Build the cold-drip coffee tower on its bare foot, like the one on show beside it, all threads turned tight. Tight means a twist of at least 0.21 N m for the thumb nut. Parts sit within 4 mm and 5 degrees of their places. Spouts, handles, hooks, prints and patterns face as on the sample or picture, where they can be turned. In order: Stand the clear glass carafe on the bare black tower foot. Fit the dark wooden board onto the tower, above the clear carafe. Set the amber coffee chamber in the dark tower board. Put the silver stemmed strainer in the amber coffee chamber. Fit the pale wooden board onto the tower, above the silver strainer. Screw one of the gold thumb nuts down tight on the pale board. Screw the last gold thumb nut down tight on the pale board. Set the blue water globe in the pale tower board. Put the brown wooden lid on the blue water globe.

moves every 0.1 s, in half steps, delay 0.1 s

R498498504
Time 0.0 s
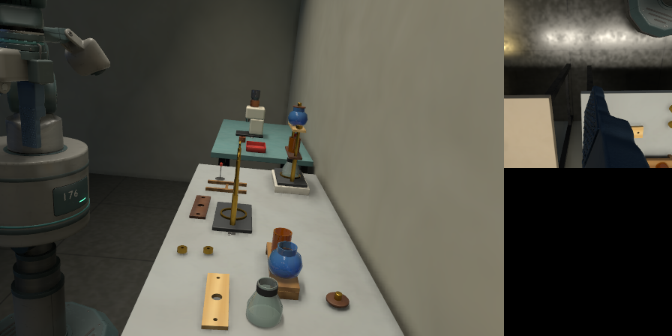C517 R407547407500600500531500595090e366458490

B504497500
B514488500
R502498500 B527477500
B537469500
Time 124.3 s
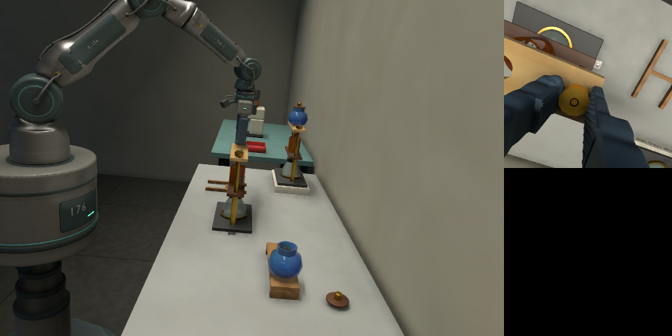C517 R498577578499600501501499600026e420470544

R511498495498622498500
R509498493498620498500
R507498491498620498500
R505498489498620500500
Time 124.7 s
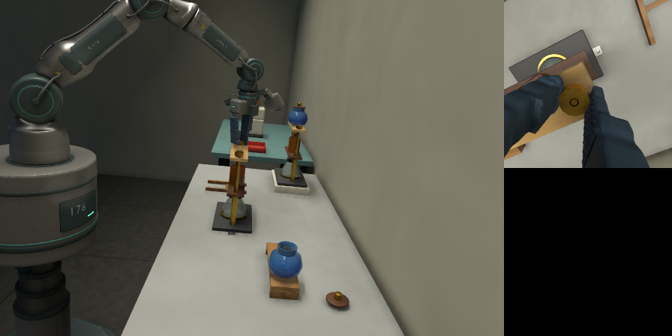C517 R500577577500600501576500565026e421471543

R502498486498622500500
R500498486498622500500
R495498487498622500500
R493498487498620500500
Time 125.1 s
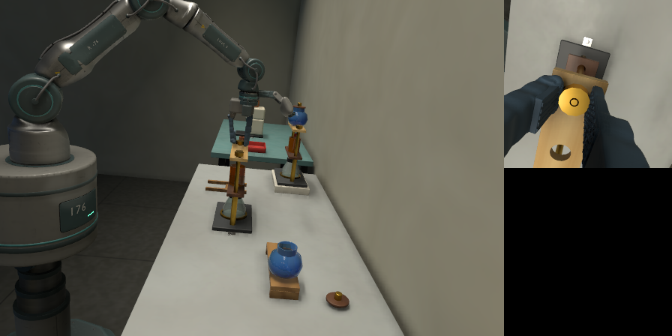C517 R501577574500600501599500486026e422471542

R491498489498620502500
R489498491498614502500
R492498495498574502500
R494498497498530500500
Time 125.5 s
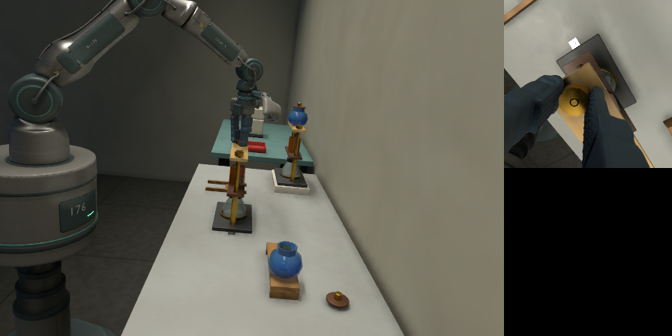C517 R500577572501600500559500419026e421470541

R498498500
R498498500500500500500
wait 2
R500496498500500500512
R502496496500492500500
R506496501500452500500
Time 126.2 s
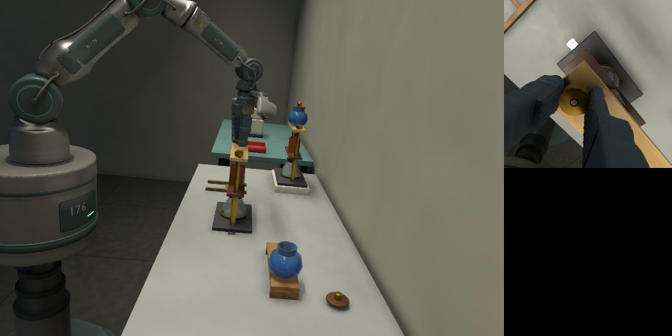C517 R500577572500600500554500416026e421470541

R509496505500408500500
R507496513500382500500
R502496514500376500500
R500496516502376500500
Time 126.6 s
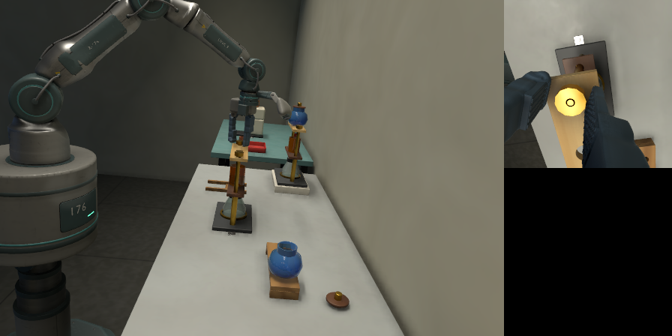C517 R502577574500600499593500464038e422471542

R498496516502378500500
R494498515502378500500
R488498513502378500500
R485498512502378500500
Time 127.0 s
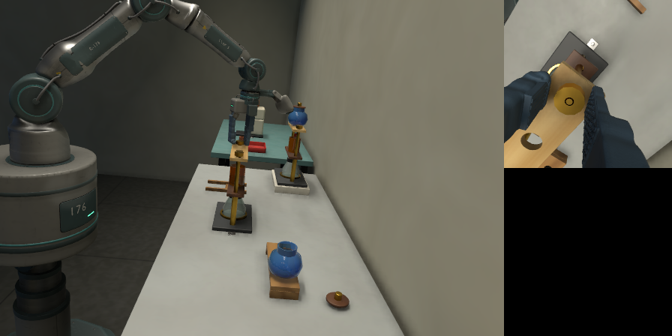C517 R502577577500600500588500547038e422472544

R483496510502378500500
R483496506502378500500
R482496502502378500500
R482496498502378500500
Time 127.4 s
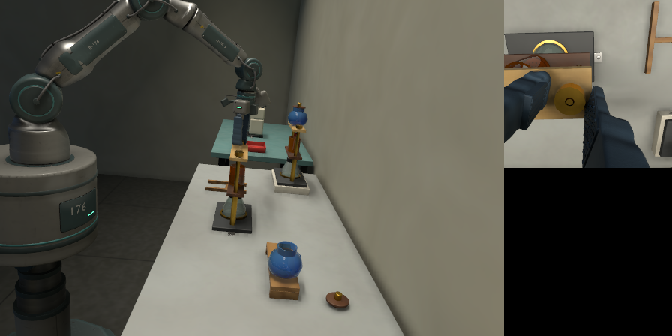C517 R499577579500600500522500598038e421471544

R480498496500376500500
R481498492500378500500
R481498490500378500500
R485496486500378502500
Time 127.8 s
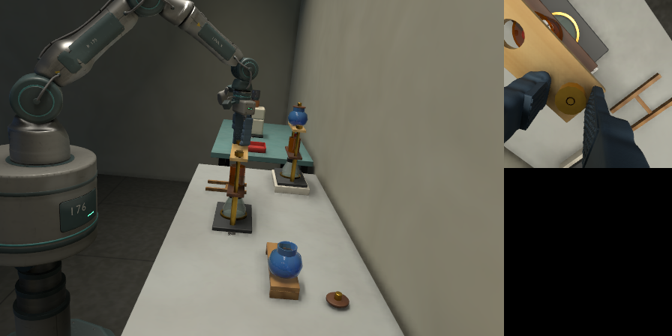C517 R495577578500600500441500581038e419469544

R488496485500378502500
R492498483500378502500
R496496481500378500500
R500496480500378500500
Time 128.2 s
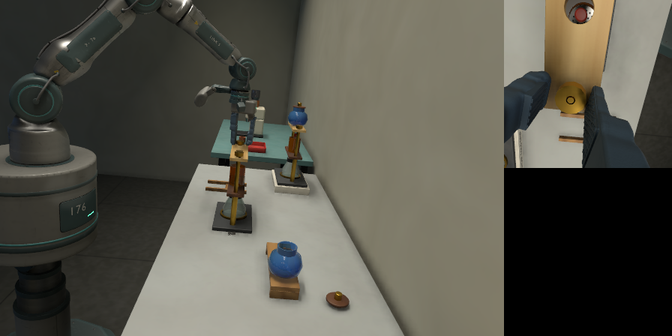C517 R494577576500600500400500508038e417467542

R502496482500384500500
R501498488500424500500
hold
R498496500498496500500
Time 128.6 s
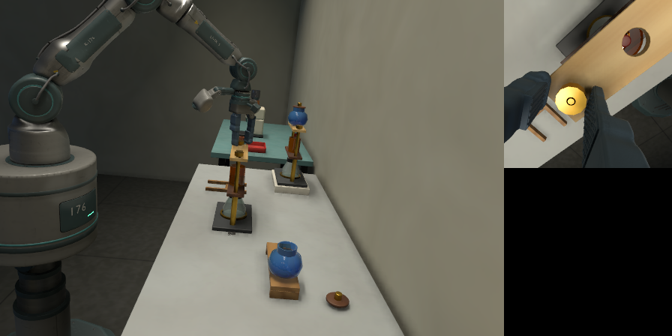C517 R495577573500600500416500445038e417467541

R496496500
hold
R498498500500500500476
R502496500
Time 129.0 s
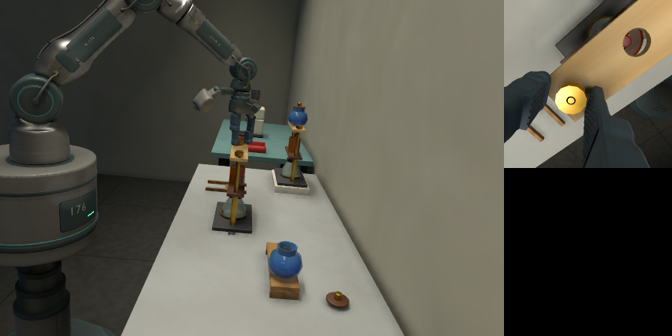C517 R494577573500600499416499445038e417467541

R504496502
hold
R498498502500526500500
R495498508500572498500
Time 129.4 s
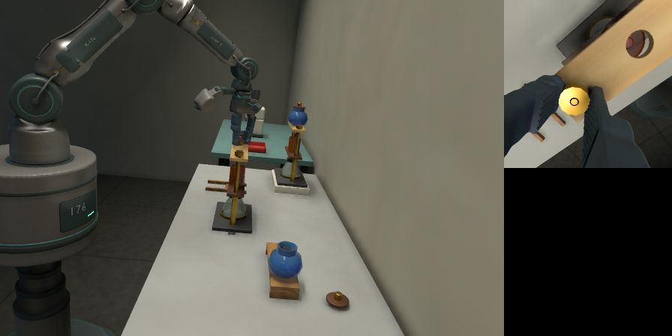C517 R495577573499600499416499446026e418468542

R495498511500606498500
R496498514500620498500
R499498512502620498500
R503498512502620498500
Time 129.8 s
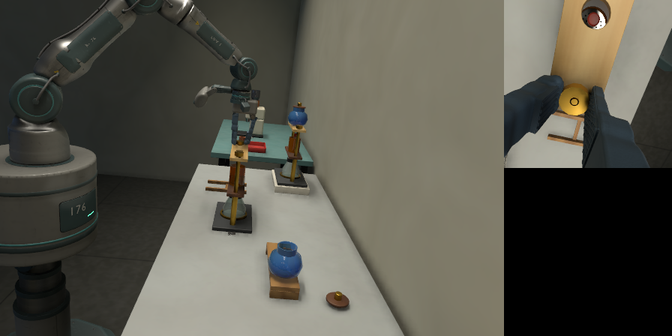C517 R495577575500600499401500515026e418468543

R505498511502620498500
R507498509500622498500
R509498507500622498500
R509498505500620498500
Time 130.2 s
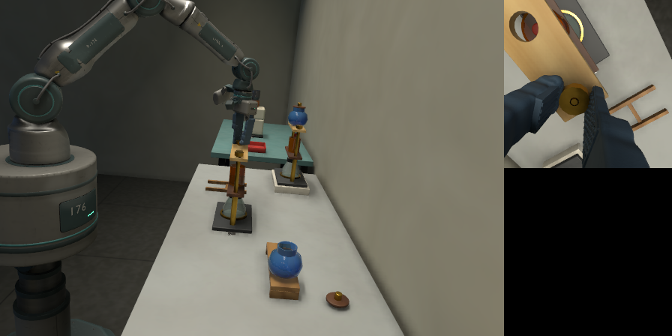C517 R496577578499600500446500584026e419469544

R510498501500620498500
R510498499498620498500
R510498497498620498500
R509498493498620498500
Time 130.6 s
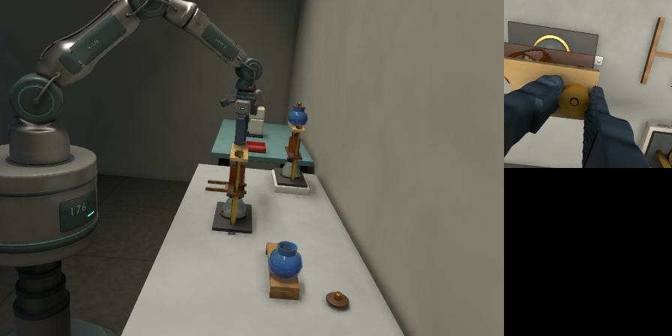C517 R499577578499600501526500596026e421471544

R507498491498620498500
R505498489498622500500
R503498490498606500500
R501498492498576500500
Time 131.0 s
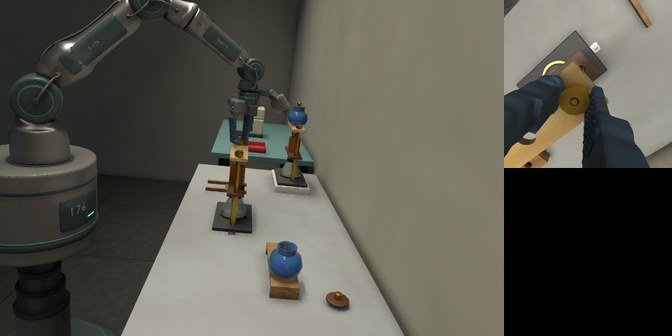C517 R501577576500600501590500544026e422471543

R499498494498554500500
R498498496498546500500
R498498496498536500500
hold
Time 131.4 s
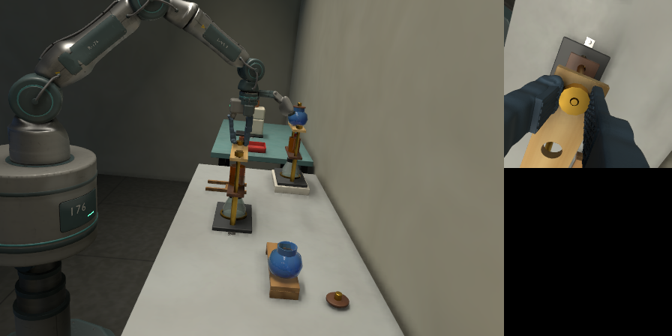C517 R501577575500600501600500507026e422471543

hold
hold
R498498500500510500500
R498498498500520500500
R498498498500526500500
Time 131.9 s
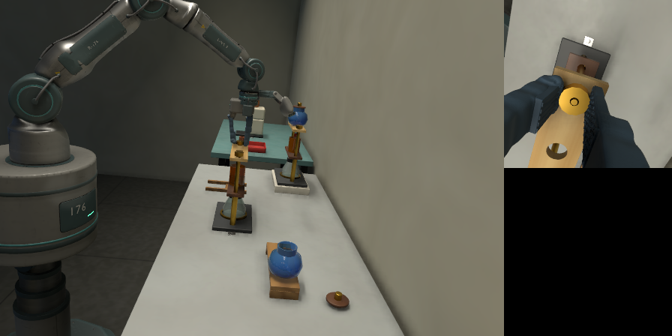C517 R501577575500600500600500501026e422471543

R498498498500524500500
R498498498500516500500
hold
hold
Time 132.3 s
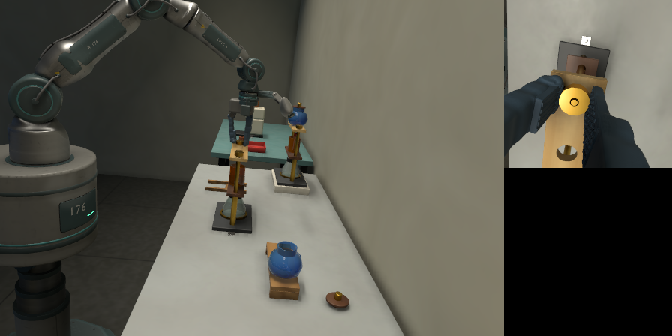C517 R501577574500600500599500486026e422471542

R498498500500502500512
hold
hold
hold
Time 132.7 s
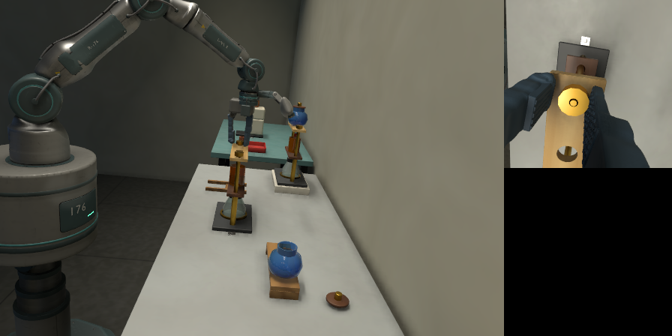C517 R501577575500600500599500485038e422471542

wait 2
R500482498500500500527
R504462496
R510432485
R516418470
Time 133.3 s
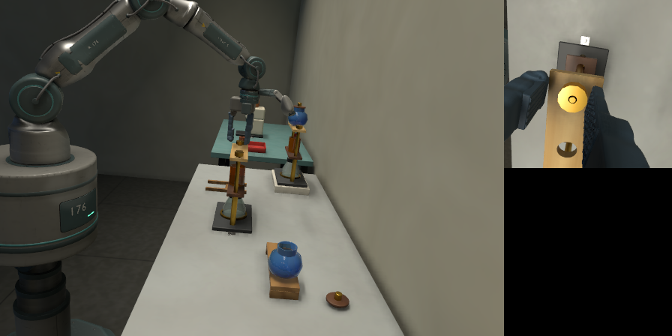C517 R502575575500600500599500485048e421471542

R533432443
R549462419
R559498402
R560516400
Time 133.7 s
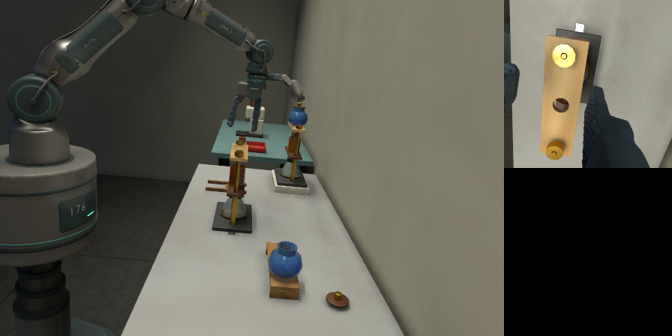C517 R508562564500600500599500485065e422469537

R557528402
R555530402
R552534399
R550534399
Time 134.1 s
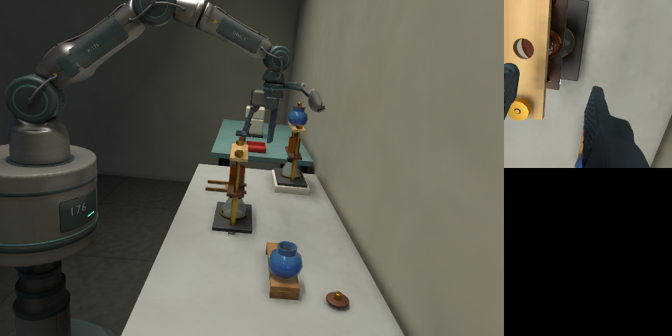C517 R520567545500600500599500485065e430476529

R546534396
R544536396
R540536394
R536536393
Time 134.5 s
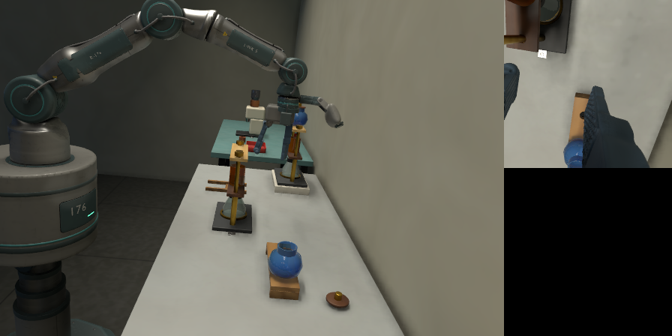C517 R530575524500600500599500485065e439485520

R530536393
R524536392
R517538389
R511538388
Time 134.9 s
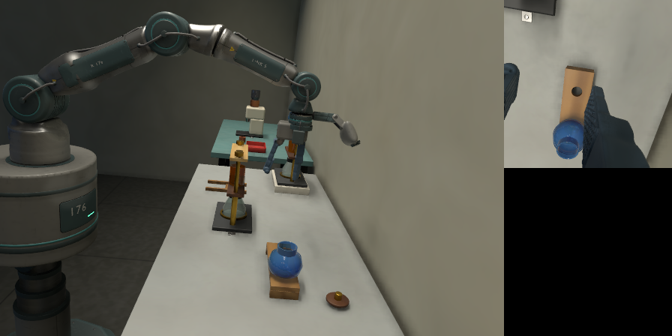C517 R537583502500600500599500485065e445495509

R507538388
R503538388
R501540387
R500542391
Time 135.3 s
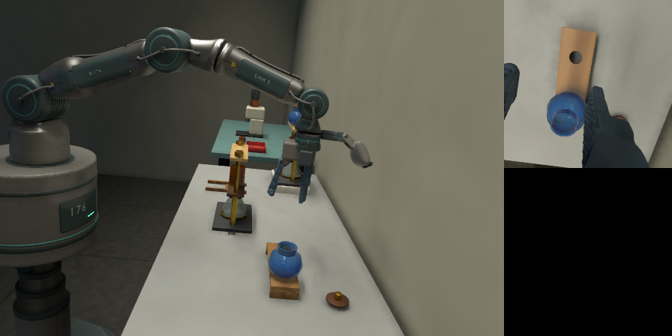C517 R539591480500600500599500485065e448504498

R500546407
R498548427
R499542456
R499532476
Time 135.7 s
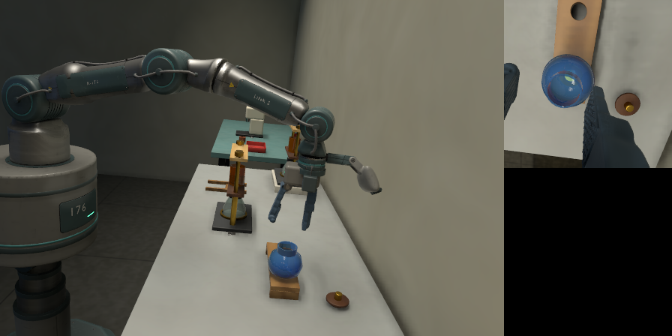C517 R539600461500600500599500485065e450516488

R497516494
hold
hold
R498498502500498500500
